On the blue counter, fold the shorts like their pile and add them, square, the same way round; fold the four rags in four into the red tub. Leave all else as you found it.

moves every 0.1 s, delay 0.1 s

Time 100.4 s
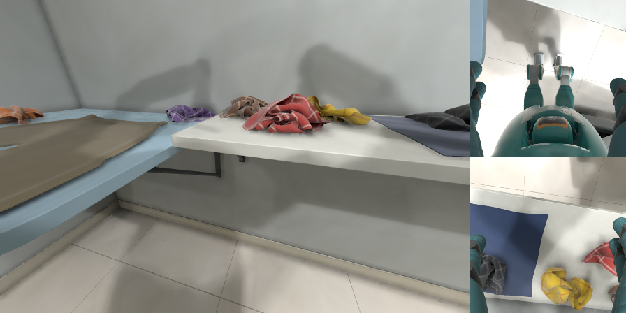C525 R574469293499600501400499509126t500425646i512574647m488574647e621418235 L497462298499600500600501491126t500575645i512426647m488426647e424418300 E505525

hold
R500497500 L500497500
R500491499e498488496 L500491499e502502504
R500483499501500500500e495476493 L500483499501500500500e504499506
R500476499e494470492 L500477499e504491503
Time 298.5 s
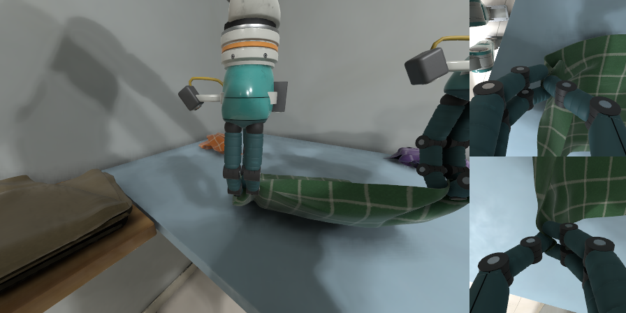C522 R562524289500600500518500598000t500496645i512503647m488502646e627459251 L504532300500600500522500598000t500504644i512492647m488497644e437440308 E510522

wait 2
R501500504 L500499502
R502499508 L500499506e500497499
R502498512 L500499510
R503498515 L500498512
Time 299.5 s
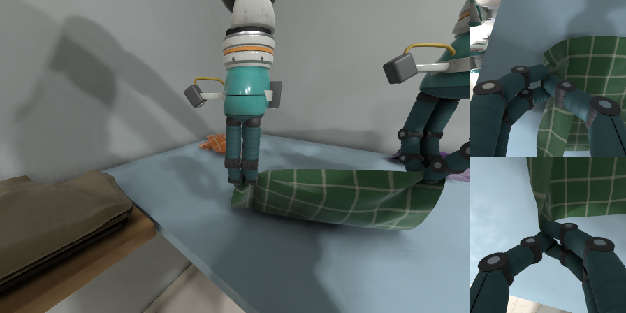C522 R564523297500600499518501598000t500496645i512503647m488502646e624460254 L504531306500600500521500598000t500504644i512492647m488497644e437441308 E510522

R503503517497500500500 L502502512
R503503516497500501500 L502501512500499500500
R503503516497500501500 L502501513500498500500
R503503516497500500500 L501501512
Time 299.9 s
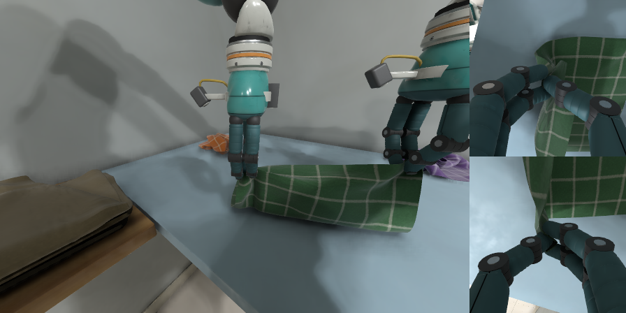C522 R565524305499600495518505598000t500497645i512503647m488502646e622462258 L505531312500600500520500598000t500504644i512492647m488497644e437442308 E510522

R503504516497500500500 L501503512500499500500
R503506516497500500500 L502504512
R503508515497500500500 L502505511
R503509514497500501500 L502505511
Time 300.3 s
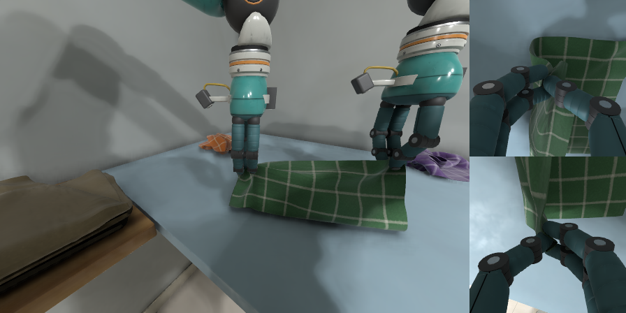C522 R567526312499599490518510598000t500497645i512503647m488502646e618464263 L506533317500600500518500598000t500504644i512492647m488497644e438444309 E510522

R503510513497500501500 L501506511
R502510514496500500500 L501507511
R502509514496500500500 L502507511
R503509514497500500500 L502506511
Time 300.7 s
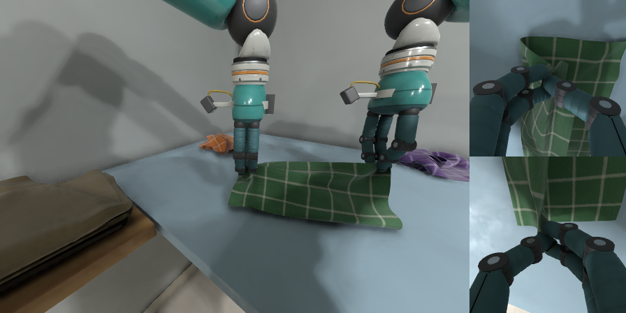C522 R568530318497599484518516597000t500497645i512503647m488502646e614467268 L506535322500600500518500598000t500504644i512492647m488497644e439447310 E510522

R503510513497500501500e489503510 L502506511
R502511512497500501500 L502507511
R502511513498500500500 L501508510
R502513511498500500500 L501509509
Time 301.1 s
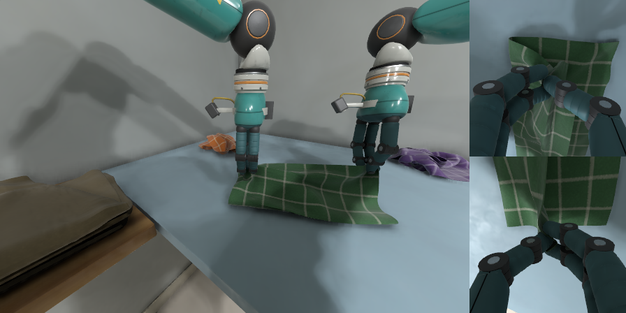C522 R569534324496598479518521596000t500497645i512503647m488502646e609470272 L507538327500600500518500598000t500504644i512492647m488497644e441450310 E510522

R502513511497500500500 L501509508
R503513511497500500500 L501510508
R502512511498500500500 L501510508
R502512511498500500500 L501510508
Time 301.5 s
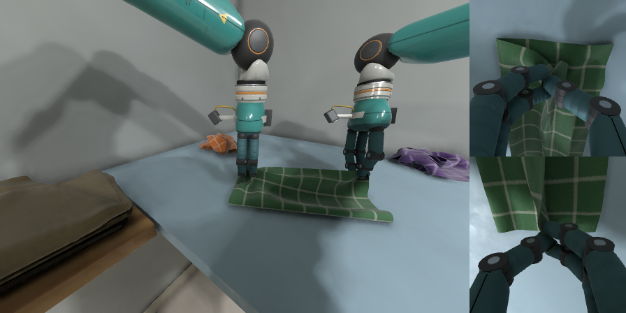C522 R570540329496597475518526595000t500497645i512503648m488502646e604473276 L508542331500600500518500598000t500504644i512492647m488497644e443453311 E510522

R502513511498500500500 L501509508
R502513511498500501500 L501509508
R502510509498500500500 L501508507
R501507506 L501506505
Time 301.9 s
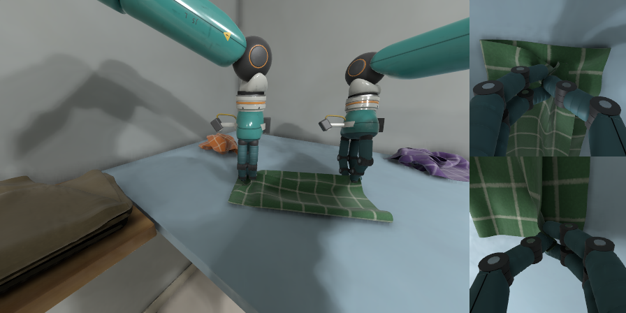C522 R571546333495596471518529594000t500497645i512503648m488502646e597477280 L508547335500600500518500598000t500504644i512492647m488497644e444457311 E510522

R501503503499499500500
hold
hold
hold
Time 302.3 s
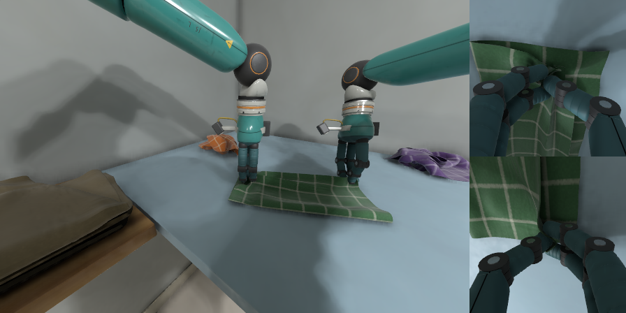C522 R571547335495595469517531594000t500497645i512503648m488503646e593479282 L509548336500600500518500598000t500504644i512492647m488497644e445459311 E510522

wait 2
L500501500
L500502500
L500502500
L500502500
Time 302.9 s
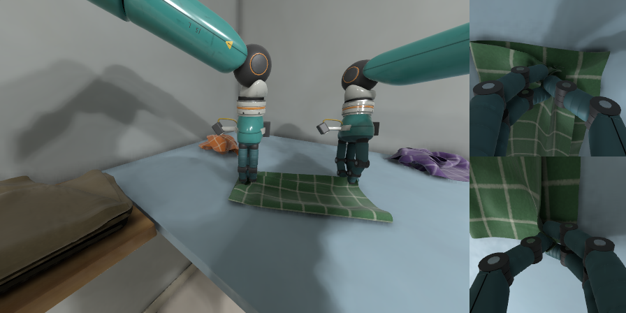C522 R571547335495595470517531594000t500497645i512503648m488503646e593479282 L509549336500600500518500598000t500504644i512492647m488497644e445459311 E510522

L500502500
L500502500
L500502500
hold
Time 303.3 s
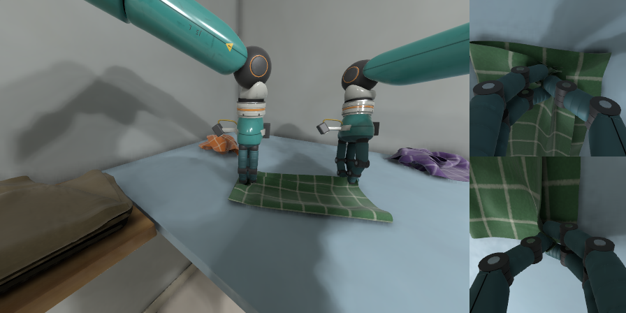C522 R571547335495595470517531594000t500497645i512503648m488502646e593479282 L509549336500600500518500598000t500504644i512492647m488497644e445459311 E510522

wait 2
L500501501t500479487i500520490m500512493
L500501502t500497496i500504496m500497499
L500500502t500518501i500486499m500480502
L501500503t500526502i500479500m500475503
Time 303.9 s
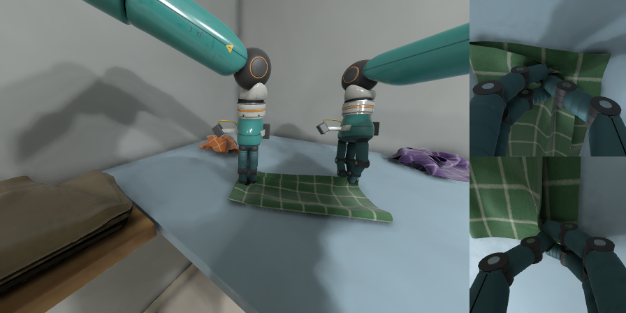C522 R571547335495595470517531594000t500497645i512503648m488503646e593479282 L509550336500600500518500598000t500504644i512492647m488497644e446460312 E510522

L501500503t500527502i500477501m500476502
L501500503t500514501i500487501m500487501
L501500503t500504500i500496500m500495500
L500500503
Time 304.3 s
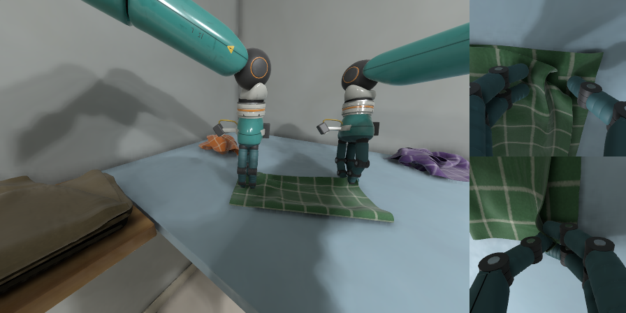C522 R571547335495595470517531594000t500497645i512503648m488502646e593479282 L509550338500600500518500598043t500531645i512471647m488471647e446460311 E510522

L500500503
L501501503
L501502502
L500502502
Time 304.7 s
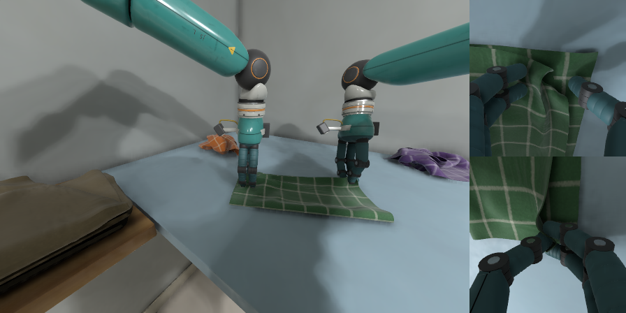C522 R571547335495595470517531594000t500497645i512503648m488502646e593479282 L509550339500600500518500598043t500530645i512471647m488471647e447461312 E510522

L500501503
L500502504
L501502504
L501501503m500501500
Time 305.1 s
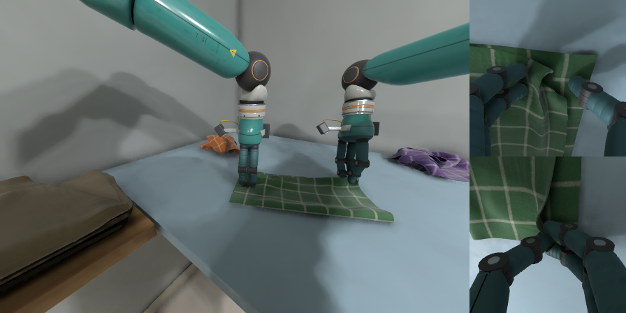C522 R571547335495595470517531594000t500497645i512503648m488502646e593479282 L509550340500600500518500598043t500530645i512471646m488470647e447462312 E510522

L500501502
hold
hold
R500501504501500500500t500524484i500479488m500481490
R501502507t500509493i500493494m500494496
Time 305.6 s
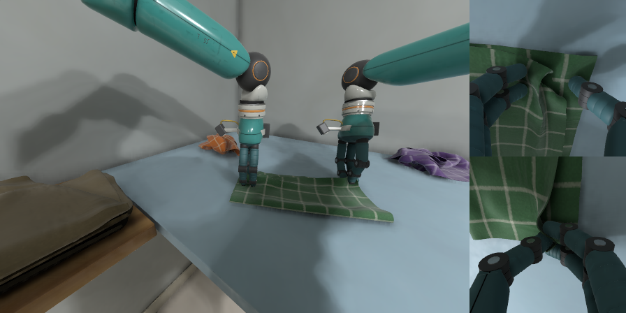C522 R571547335495595470517531594000t500497645i512503648m488502646e593479282 L510550341500600500518500598043t500530645i512471646m488471647e448462312 E510522

R501501507502500500500t500491499i500509498m500510500 Li500501501
R501500506504500499500t500484500i500515499m500516500
R502500506504501499500t500482501i500516500m500518501
R501500505504500500500t500489501i500511501m500511501
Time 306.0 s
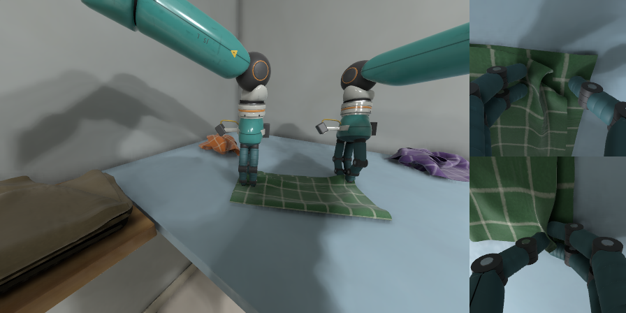C522 R572548338495596474518526595009t500487645i512512646m488512646e593479282 L510550341500600500518500598042t500530645i512471647m488471647e448462312 E510522

R500500505504500500500t500497501i500504501m500504501
R501500505504500499500m500500501
R501501505504500499500i500499500
R501500505504500499500m500499500
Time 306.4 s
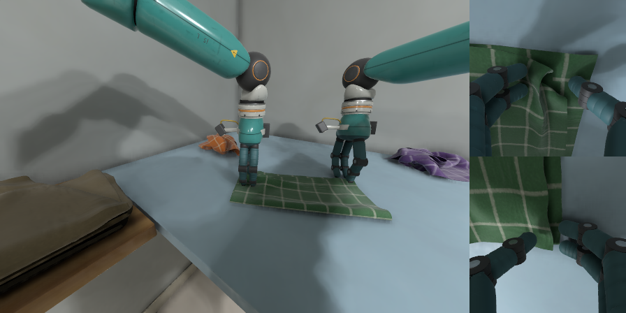C522 R572548340496598479518521596022t500480646i512519647m488519647e594478282 L509550341500600500518500598042t500530645i512471647m488471647e448462312 E510522

R501500505504500499500
R501500505504500500500
R501501504504500500500
R501501504504500499500
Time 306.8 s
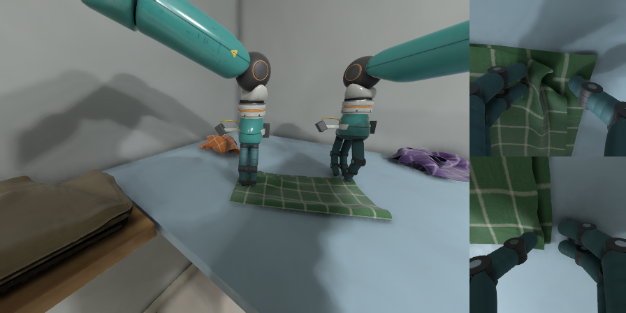C522 R572548343497599485518515597021t500481646i512518647m488519647e595478281 L509550341500600500518500598042t500530645i512471647m488471647e448462312 E510522

R501500505504500499500
R501500505503500499500
R500500503502500500500 Li500500499
R500500501
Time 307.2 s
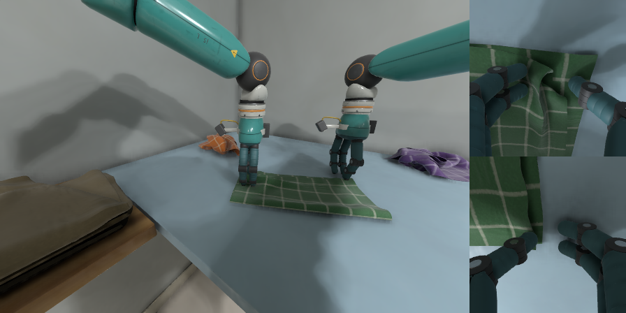C522 R573548345498600491518509598021t500481646i512518647m488519647e597478280 L509550341500600500518500598042t500530645i512471647m488471647e448462312 E510522

hold
hold
R500494500501500499500 L500496501i500500501
R500487500503500499500 L500490501
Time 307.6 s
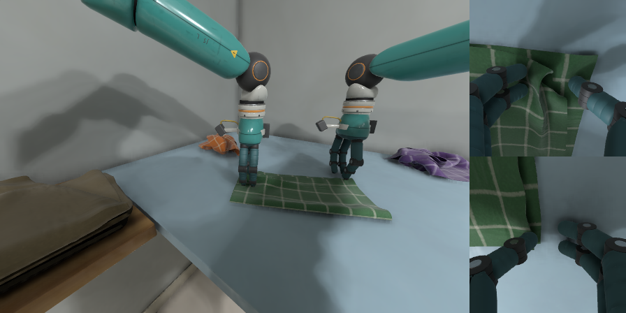C522 R573548345498600492518509598021t500481646i512518647m488519647e597478280 L509550341500600500518500598042t500530645i512471646m488471647e448462312 E510522

R500478500506500499500e514484494 L500483500
R500473498506500499500e516480492 L500479499
R499472493504497499500 L499478498
R497473488501493500500 L498478497
